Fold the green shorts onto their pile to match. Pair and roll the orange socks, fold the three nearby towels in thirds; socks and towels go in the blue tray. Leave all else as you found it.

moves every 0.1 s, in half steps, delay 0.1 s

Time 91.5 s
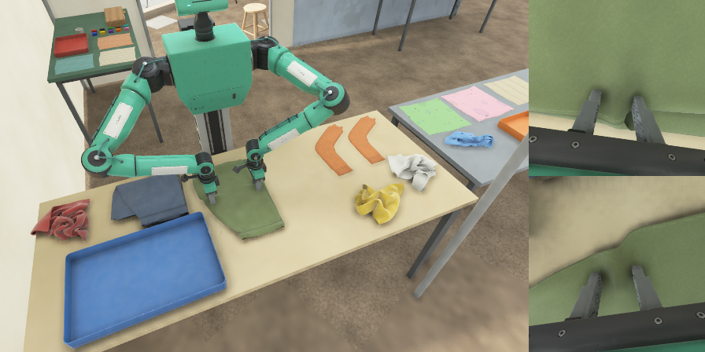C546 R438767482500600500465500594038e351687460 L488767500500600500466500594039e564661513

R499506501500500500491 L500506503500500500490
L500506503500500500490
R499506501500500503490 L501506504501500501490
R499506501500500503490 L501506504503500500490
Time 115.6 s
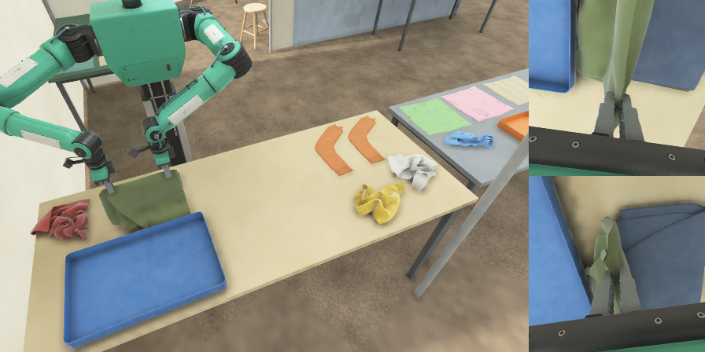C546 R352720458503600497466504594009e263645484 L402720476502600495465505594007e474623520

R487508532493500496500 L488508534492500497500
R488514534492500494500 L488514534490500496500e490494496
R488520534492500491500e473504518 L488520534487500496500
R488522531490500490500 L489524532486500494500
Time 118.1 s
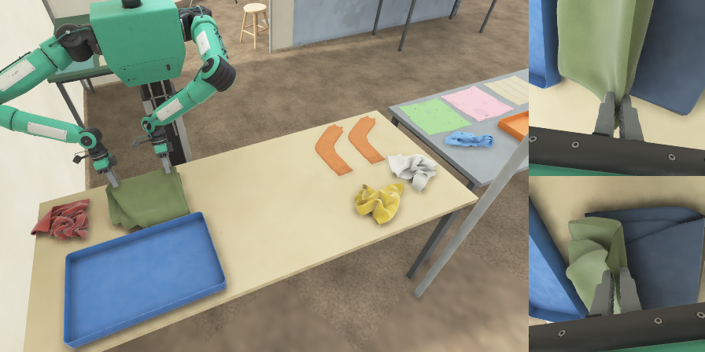C546 R343741481527590465475541588009e243654503 L393741499516588455469548582007e457637515

R495510515494500494500 L495510515492500497500e500540506
R501506513496500496500e491512514 L498506510494500497500e499526504
R503506514496500496500e485534534 L497508511496500499500
R498506513e478550555 L497506514496500499500
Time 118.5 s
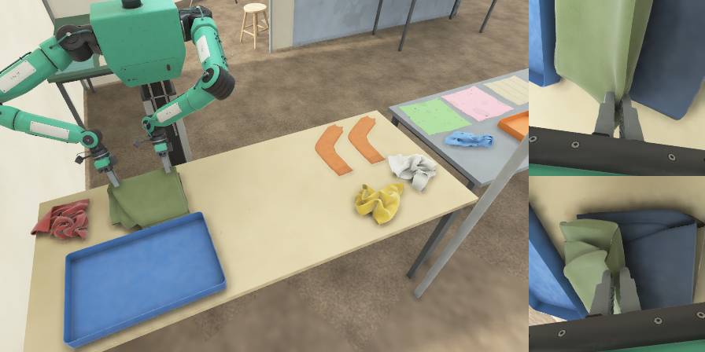C546 R343743484530587462476545586009e241658508 L392743502518585451470552580007e457644515

R503504511496500496500e479560565 L496506513496500499500
R512502513496498496500e487572570 L497506511496500499500
R511504512496498496500e490574579 L500504508496500499500e499520504
R490506507496502499500e486566592 L500504508496500499500e503522506
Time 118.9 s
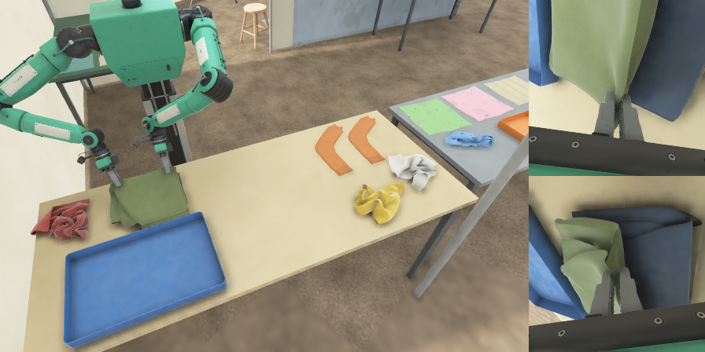C546 R344745486533586461477548585009e237672523 L391745504519584449471555578007e456647516

R486504505496504499500e491562595 L498504510496500499500e500520506
R501502507497502497500e505566589 L497504508496500499500e499518504
R505502509496500496500e517570592 L498504510496500499500e499516504
R494504508496502499500e518564599 L500504508e499518504
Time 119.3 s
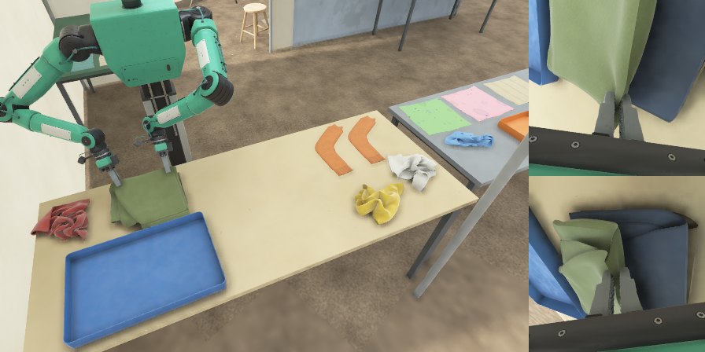C546 R343746487534585459478549584009e238686543 L390746505520582447471557577007e456651517

R488506511496504499500e532570625 L497506511496500499500e498524507
R488512514493504496500e560586667 L494512517492500497500e496538510
R487518521492504494500e577578675 L492516524490500496500e494548514
R485520525492504494500e575550653 L492518527490500496500e488548514
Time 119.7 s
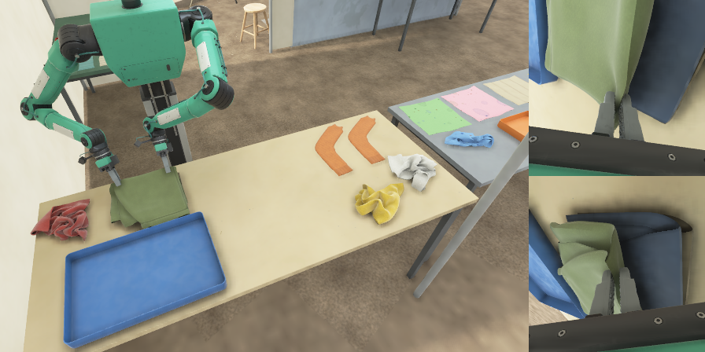C546 R340749490536582455482554582008e249702575 L389749508521579443473561574007e455659519

R488522528490504493500e561524624 L492522527487500496500e483550517
R490524527489504491500e542506596 L491524525487500496500e485558522
R490520524490504493500e523496567 L491520525487500496500e490556524
R491514520493502493500e510492545 L494516523490500496500
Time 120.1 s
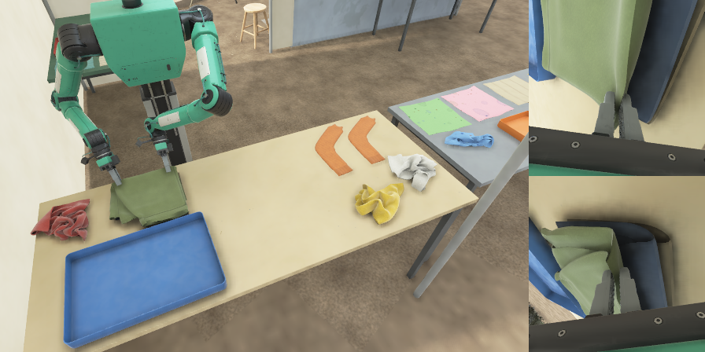C546 R337754495539576448487560579008e259704597 L387754513523573436474568569007e452671523

R495510515 L495510515494500497500
R498504510497502497500 L498506510496500499500
R500502506
hold
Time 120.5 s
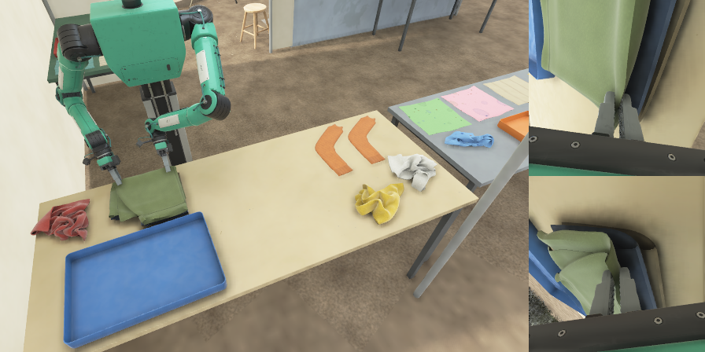C546 R336756497541574446489562578008e260703601 L386756515524571433476571566007e450674524

hold
hold
R500496503500500500509 L500498503500500500505
Re508502506
R500498503500500500513e515504513 L501498504500500500514
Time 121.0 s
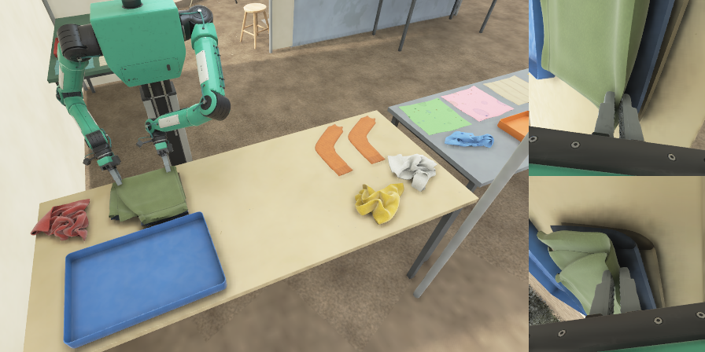C546 R336756497541574446489562578011e260703602 L386756515524571433476571566007e450674524

R501498504e518506513
R500498506500500500509e517506514 L500500506500500500523
R500498506e518506516 L498498507
R497496511503498500500e512502513 L497494511501500501500
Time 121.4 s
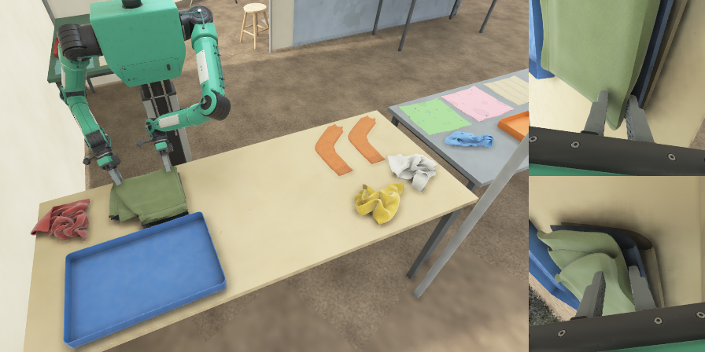C546 R336756497541574446489562578030e264704605 L386756516524571434476571566030e450674524

R491488520511496497500e494494506 L494488520506500503500
R485480525520496498500e472486488 L492480527511500503500
R485470528526494498500e454482467 L488470531517500506500
R490464521528490501500e453488451 L494466525520500509500
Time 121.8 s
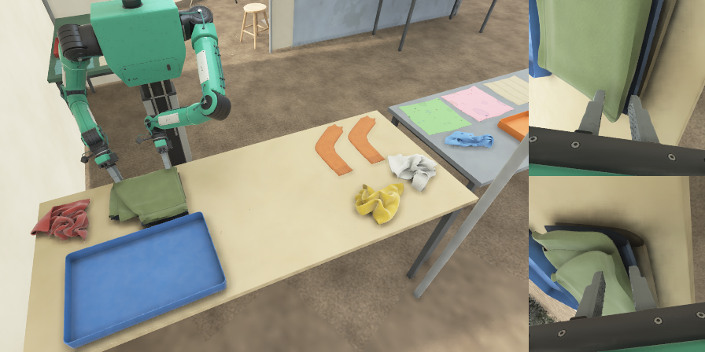C546 R334753501543578455488554583030e259701604 L385753520523575438474566571030e451673524

R500460508527490505500e462498431 L504466513524500510500
R510458496524492508500e469506413 L518466502525500512500
R517456486521492510500 L528466498525500515500
R523452481521490510506 L535464496528500518506
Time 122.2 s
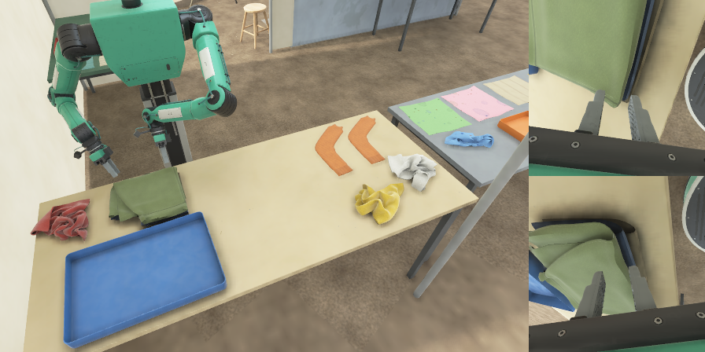C546 R334745502543587474481537591030e253703587 L386746522516587453470550581030e463665524

R526450475521490507500 L541462494529500519500
R527448471521492507500 L545460490528502518500
R530448468520494509500 L548460487527502516500
R532448467517494506500 L547458485524502516500
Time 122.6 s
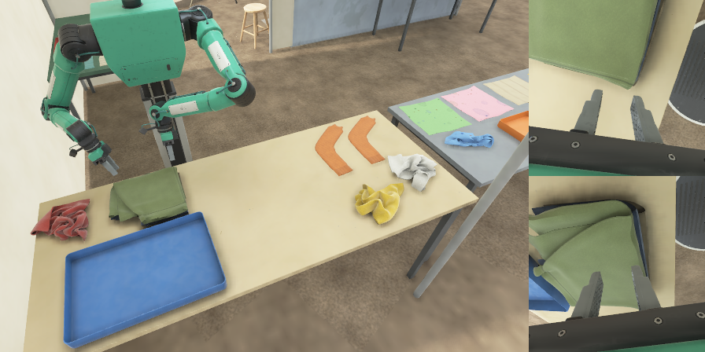C546 R340734496538592491473521594036e256708563 L395738520504596472466527590036e482654529

R533448468515494505500 L546458484522502515500
R533450471513494504504e527494393 L543458481520500512504
R533452471510496504500e509474388 L541458477514500506500
R532452469508496503500e502460390 L540456472510502502500
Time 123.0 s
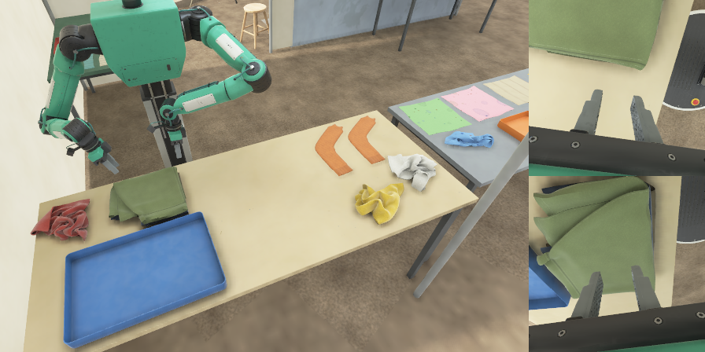C546 R347723489535594502469509594040e261706540 L405729515495599488464510593040e495643535

R536450468508496503500e509456391 L543452467511502497500
R539452468507498502500e515454400 L545452463511500497500
R540452470507498502500e517454408 L543454461510500496500
R534460475506498500500e517458425 L537462467507500493500
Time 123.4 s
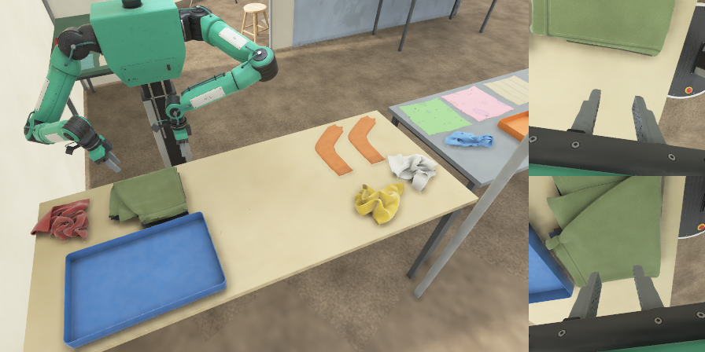C546 R355712480532594510466502594040e263696518 L415718506497600497466502594040e500634537

R524470482503498500500e514470448 L527470476506500494500
R513482490e512484469 L516482488
R506490497500500500500e507494487 L506490497501500499500
L501496501
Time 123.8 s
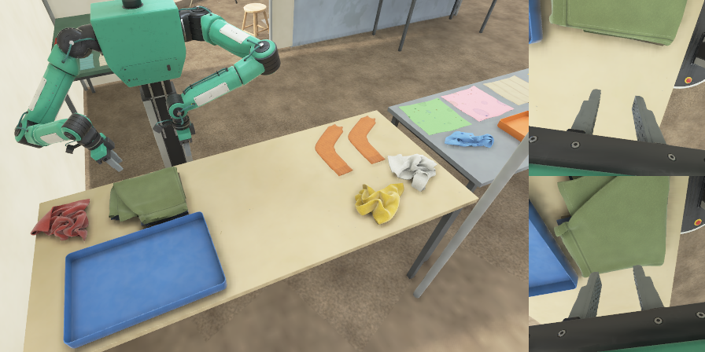C546 R359708477532594511465500594040e265692510 L419713502499600500466500594040e500630538

R501498504
hold
L500500503 B500501500
B500504500
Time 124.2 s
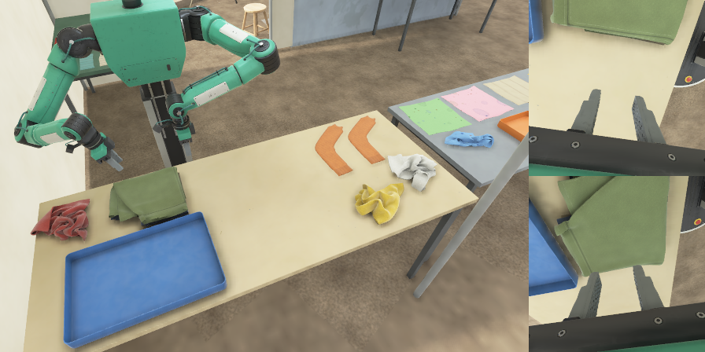C546 R359708477532594511465500594040e265692511 L419713502500600500466500594040e500630538

B500510500
B500516500
B501522499
B501528499
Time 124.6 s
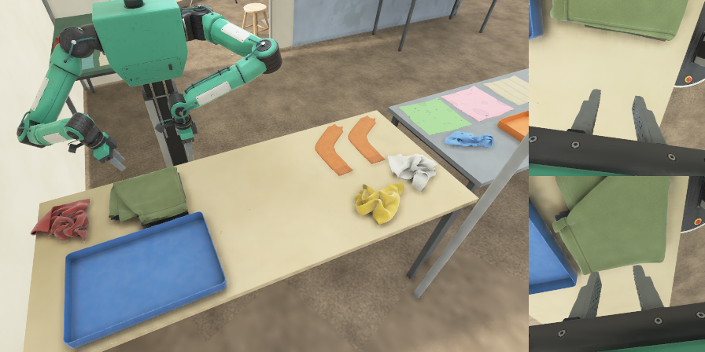C546 R364708479532594511466500594040e271692513 L425713504500600500466500594040e506630540

B501534500
B501538500
B501542500
B501547500
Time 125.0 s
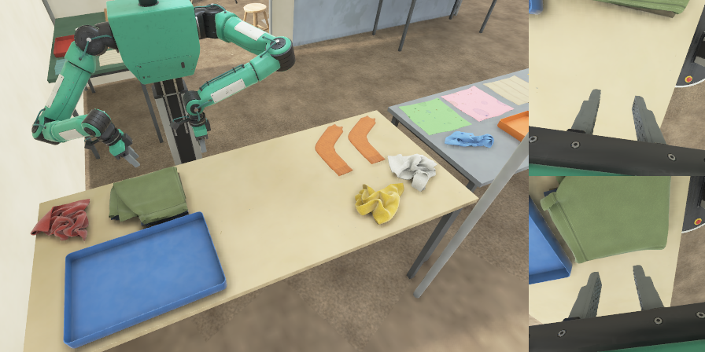C546 R380708484532594511466500594040e286692518 L440714509500600500466500594040e521630545

B501552499
B501556499
B501559500
B501562500
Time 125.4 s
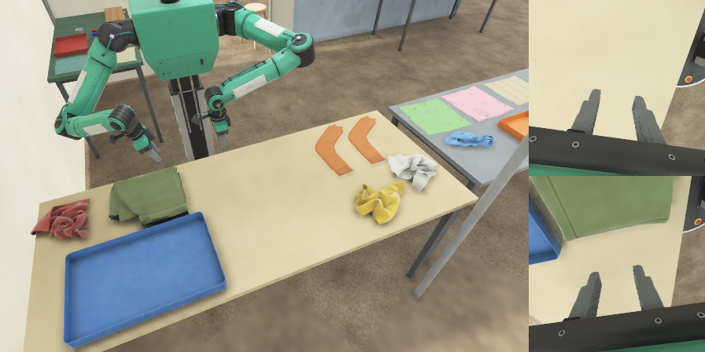C546 R399708491532594511466500594040e309692526 L459713516500600500466500594040e544630552

B502565499
B502568499
B502570499
B501573500
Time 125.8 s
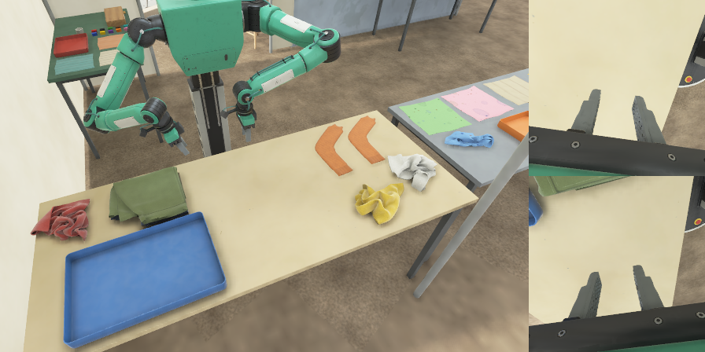C546 R426708500532594511466500594040e336692536 L486713525500600500466500594040e571630561

B501574500
B502573499
B502575499
B502575499
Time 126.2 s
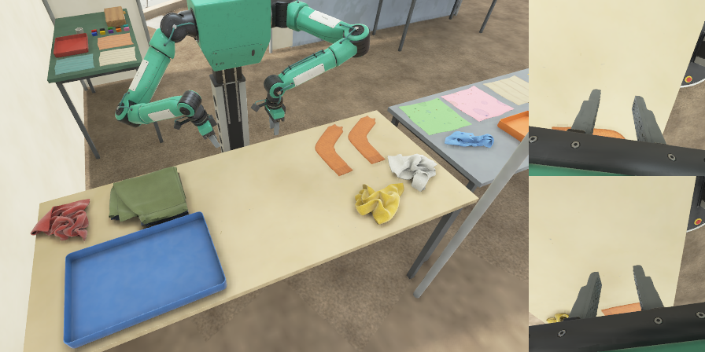C546 R456708511532594511466500594040e366692546 L516713535500600500466500594040e601630571

B501574500
B502571500
B502572499
B502570499
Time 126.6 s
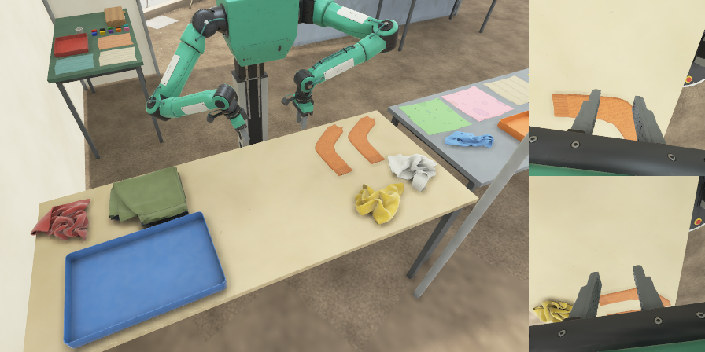C546 R486708521532594511466500594040e396692556 L546713545500600500466500594040e632630581

B501566499
B501564500
B501560500
B501558500
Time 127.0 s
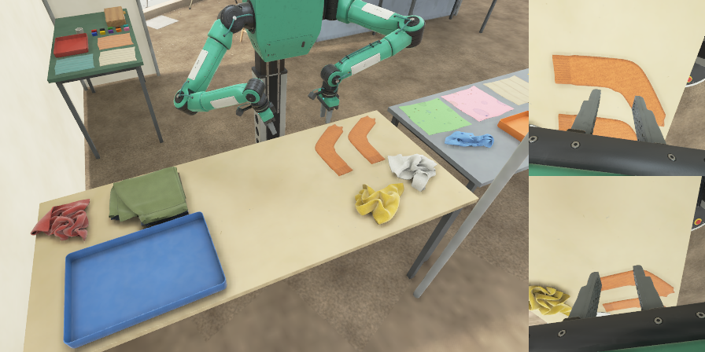C546 R513708530532594511466500594040e422692566 L574714554500600500467500594040e658630590

B502554499
B502549499
B501545500
B500540500
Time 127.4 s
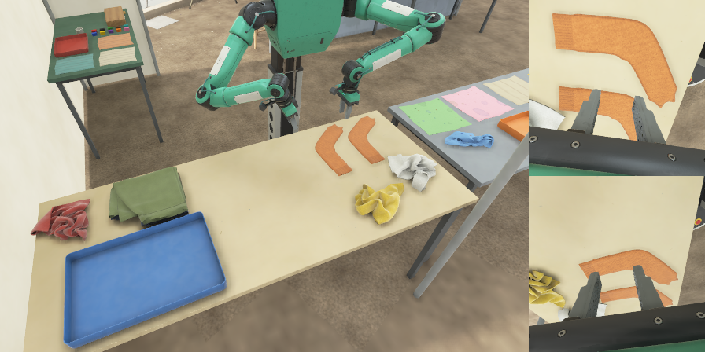C546 R535708537532594511467500594040e443692573 L595714561500600500467500594040e679630597

B501535500
B501530499
B500524499
B500519500
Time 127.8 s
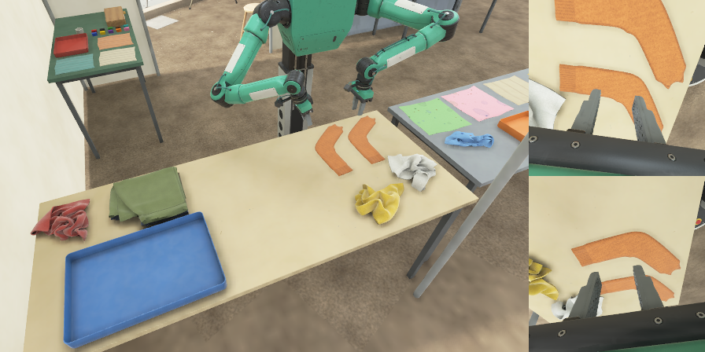C546 R550708542532594511467500594040e456692577 L610714566499600500467500594040e691630601

B500513500
B500507500
hold
hold
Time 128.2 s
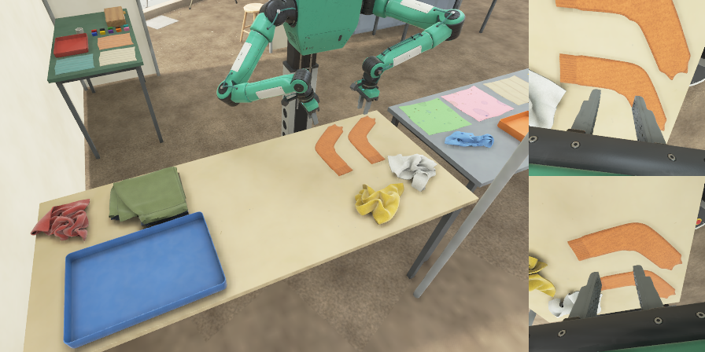C546 R553708544532594511467500594040e459692578 L614713568500600500467500594040e695630602

hold
hold
hold
R508506500499494501500 L498506510500494500500
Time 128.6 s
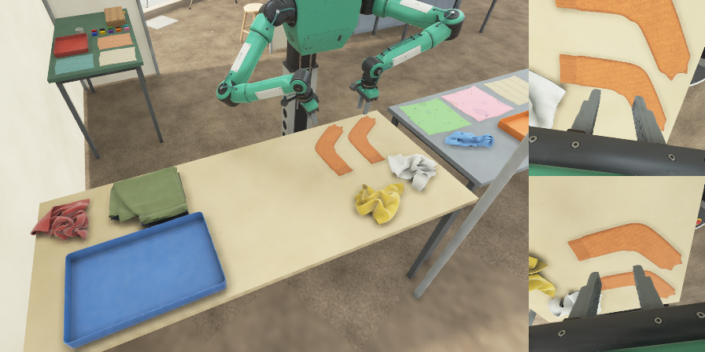C546 R553708544532594511467500594040e459692578 L613713568500600500467500594040e695630602

R514516497499488504500 L494514517500488500500
R520522495499482504500 L491520520500482500500
R524526493497480506500 L491524522500480500500
R527530493496478507500 L490526527500478500500
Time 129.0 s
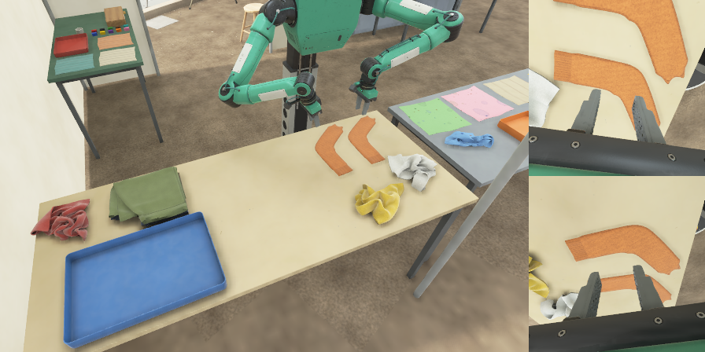C546 R556712542528595513457500590040e464693575 L612717571500600500457500590040e694634602

R530534491496474507500 L488530531500474500500
R533536491496472507500 L487532532500472500500
R534538489494472506500 L485534534500470500500
R537542487494470506500 L484536535499468499500
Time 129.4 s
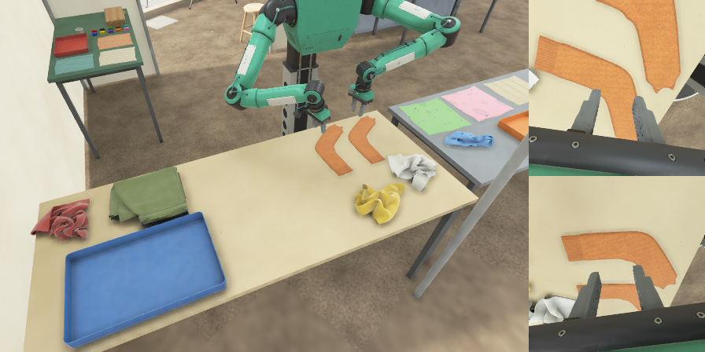C546 R563720540520597515440500580040e472694570 L609724577500600500441499580040e693640602

R537542487493468507500 L484538538499468499500
R538544485493466507500 L482540539500468500500
R540544487491466505500e553506483 L482540539500466500500e493540504
R540544487491466505500e551506487 L484540538500466500500e491540505
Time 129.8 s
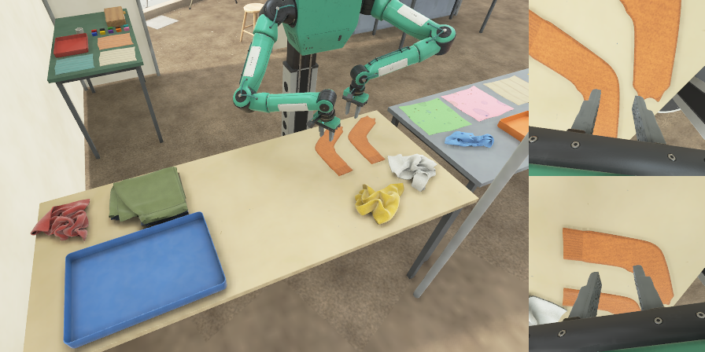C546 R571730536512598515423500563040e482694566 L605733584500600500423500563040e691649602

R541546485491466505500 L482540539500466500500e491544508
R540544484490468504500 L484538538500468500500
R538542485490468504500 L484540538500468500500
R537540484491468503500 L482538536500468500500
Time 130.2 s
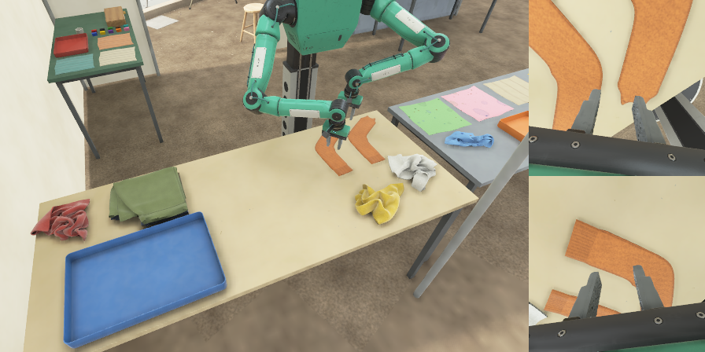C546 R579740532505599510409500542040e493694563 L602742592500600500409500542040e689659605

R536540485491470503500 L484536535500470500500
R534536487490472501500 L487532532500472500500
R533534488492474500500 L487532529500474500500
R528530489493476501500 L487528527499476499500
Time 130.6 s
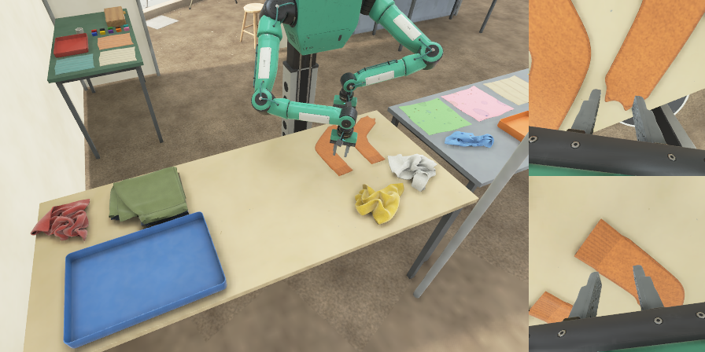C546 R587749528501600505402500521040e501693560 L599750599500600500402500521040e687669608

R526528489493478501500 L488524525499478499500
R523522492494482500500 L490520521500482500500
R517516495496486499500 L491516517500486500500e496516507
R509508497 L494508511499492501500e499506501
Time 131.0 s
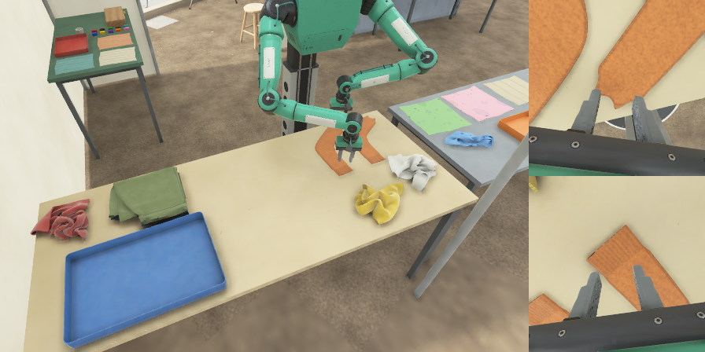C546 R593755526499600501400499505040e506693560 L597755604500600500400500505040e685675611

hold
R499498501 L501498501500500500500
L500498500
R499500501 L499500501
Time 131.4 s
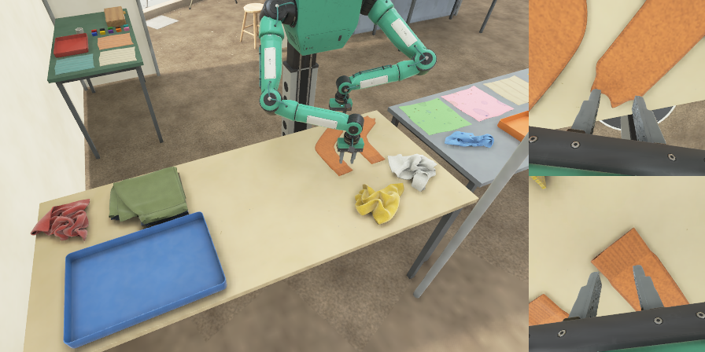C546 R593756526500600500400500504040e507693560 L596756605500600500400500503040e685676611

R499506501 L499506501
R499514501 L499516501
R499526501 L497526500
R499534501e511514512 L496534501
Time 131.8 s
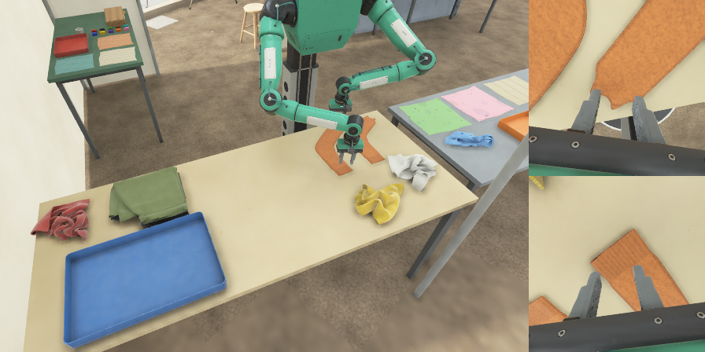C546 R593758525500600500400500504040e507694560 L596758605500600500400500503040e684677611

R499536501e511514514 L496536501
R499534501 L499536501
R499528501 L499528501
R499518501 L497520500
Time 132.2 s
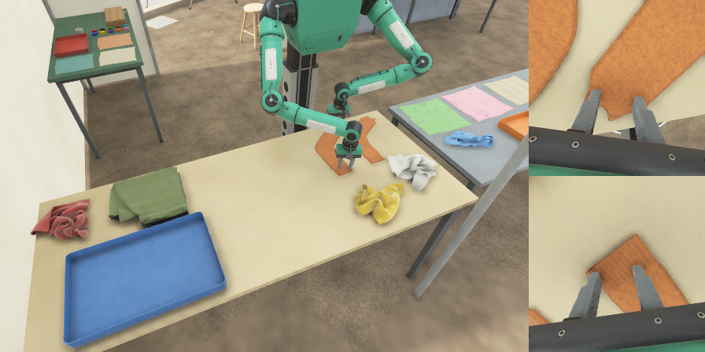C546 R593767525500600500400500504040e509696563 L596767604500600500400500503040e682681613

R499508501
L499502501
hold
R499504501500500500490 L499504501500500500490
